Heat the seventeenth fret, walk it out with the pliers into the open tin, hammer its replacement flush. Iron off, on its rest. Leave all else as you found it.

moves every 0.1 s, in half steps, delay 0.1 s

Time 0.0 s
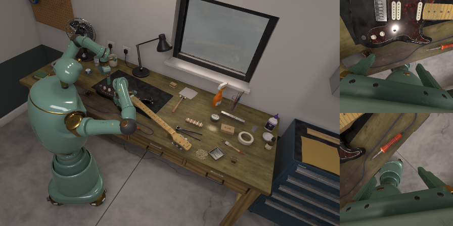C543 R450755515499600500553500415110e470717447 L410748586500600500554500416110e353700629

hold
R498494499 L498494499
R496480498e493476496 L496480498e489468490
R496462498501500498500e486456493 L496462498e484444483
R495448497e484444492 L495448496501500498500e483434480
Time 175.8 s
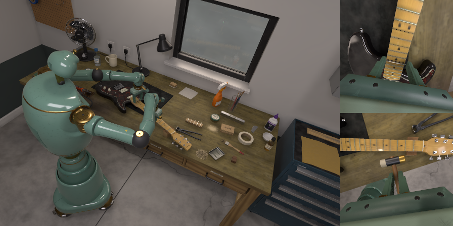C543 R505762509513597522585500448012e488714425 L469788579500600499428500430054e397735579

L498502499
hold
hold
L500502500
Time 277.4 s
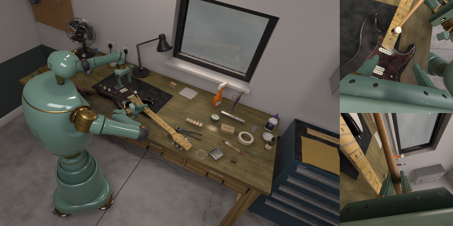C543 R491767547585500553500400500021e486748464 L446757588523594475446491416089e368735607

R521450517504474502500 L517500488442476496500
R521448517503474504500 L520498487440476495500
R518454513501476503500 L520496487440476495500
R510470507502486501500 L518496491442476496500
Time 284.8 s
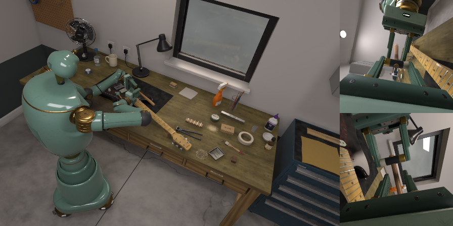C543 R474755572554500584500400500021e489727475 L467756575567500426500600500059e376774571

hold
hold
hold
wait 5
L499498497498500499527
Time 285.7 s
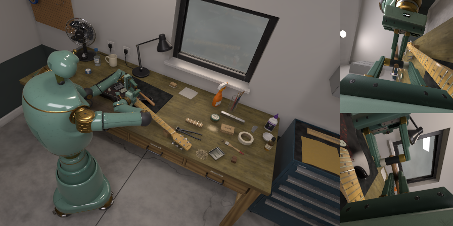C543 R474755572554500584500400500012e489727475 L467756575567501426500600500059e376774572

hold
L498500499
hold
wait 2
L484496514
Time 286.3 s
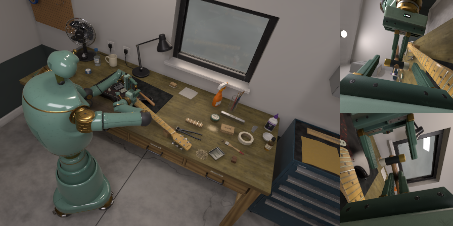C543 R474755572554500584500400500012e489727475 L467756575567500426500600499086e376774571

L460494541
R498498499 L435490560497496501500
L419488565487486505500e441530516
L406486561474474507500e426548493
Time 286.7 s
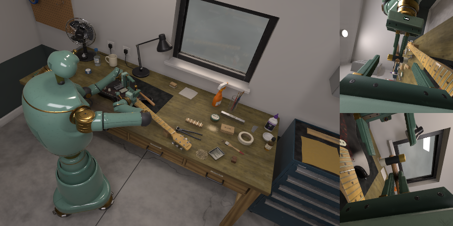C543 R474755572554500584501400500012e489727475 L460755583568500427499600499086e371775576

L395484560465464512500e410556478
L388482561460460514500e403554470
L386484560458458513500e406544465
R507500486500506509500 L385486562458458513500e408536464
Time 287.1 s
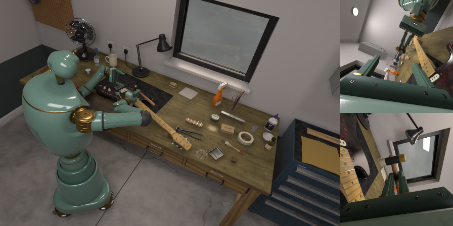C543 R474755572554500584500400500012e489727475 L439752596584492447494597476086e353786573

R522502464498518526500 L385486562458458513500
R534504448497526538500e510508462 L386486560458458513500
R537504442494526544500e510500456 L385486562459458511500
R537506442494526544500e509498453 L382488563458456513500
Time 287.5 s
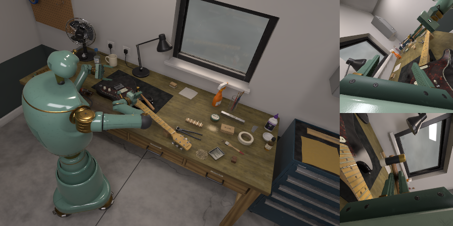C543 R478756565562511578517401500012e490729470 L414749610597490479497584446086e333792566

R535506442496528545500e509498455 L382492563458456513500
R535506442496528545500e508492457 L382494563460456514500e419490487
R534508441494528544500e506488456 L382500564460456514500e420484490
R534506441495528542500e505482453 L380504564460456514489e421478493
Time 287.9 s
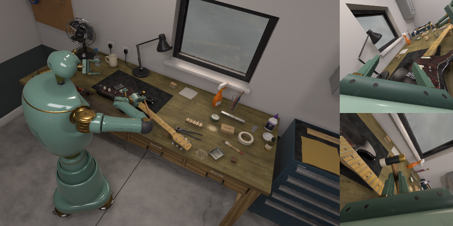C543 R486758553568536564549413497012e492728460 L389748624599500513510565424086e315792563

R531506442494528544500 L379512561460456514500e422474491
R533508443494528544500 L376520562458456513487e424470492
R533506443494528544500 L376526562458456513500e427466493
R532506440496528545500 L375532559460456514487e433464496
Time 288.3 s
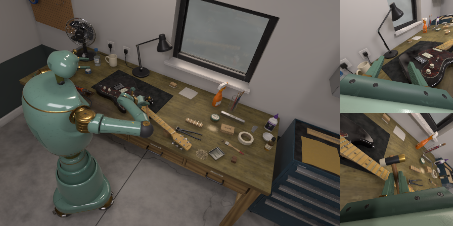C543 R492759541564559549572432488012e492724450 L364750637590518540530543415063e298786561

R529504441496528545500 L375534559460456514500e436460500
R526506442494528544500 L373536558460456514488e439454506
R526504442494528544500 L372536557459454516500e443448512
R526504442494528544500 L371538555459454516487e447446516
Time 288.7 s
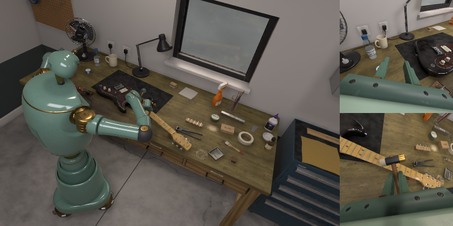C543 R498761528549579536587458473012e491720439 L338757650572540557553522418038e284777562

R526502443494526544500 L372536553460456514500e452442521
R524502443496526545500 L370536552459454516488e457436528
R523502444496528545500 L371536550459454516500e464434536
R518500455497522534500 L370536547459454516487
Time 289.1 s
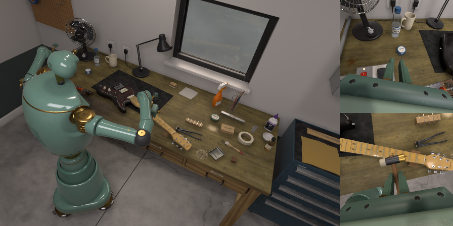C543 R503761516526593526589487457012e489717429 L312764661547565560575507434013e274765567

R508498479497510516500 L372534547460456514500
L397526537468464511500
L446514518483480507500
L483504503
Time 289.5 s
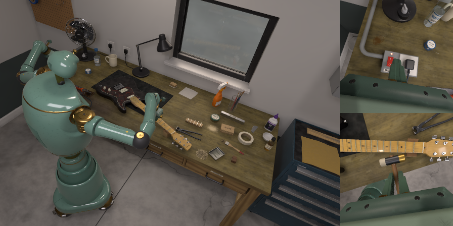C543 R506761510513597522586501448012e488717427 L287771671524583550591499458000e270751576

hold
hold
R500498500 L499544502
L500582500
